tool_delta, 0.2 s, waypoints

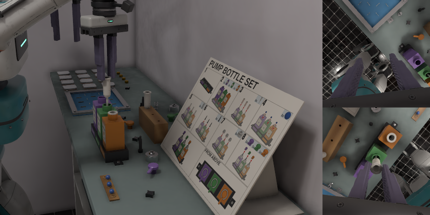R -151 291 1101, 0 100 -1, -70 0 -71, 26. L -302 220 1298, 0 100 0, 97 0 -25, 59. Base. Camera 509, 1 33 94, 100 -2 0

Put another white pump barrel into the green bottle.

R499500529500500500494 L500500500 B500500500
